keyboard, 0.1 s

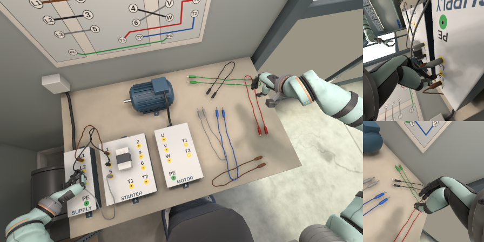R 310 555 320, 0 100 0, -27 0 96, 19, tips 13 24 104, 18 55 105, 3 55 105. L -334 683 34, -24 56 79, -96 -3 -27, 0, tips 15 -31 104, 14 -47 105, 5 -38 53. Base. Camera 781, 6 94 33, 100 -6 0

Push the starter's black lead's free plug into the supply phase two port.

L> a1 f1 s1
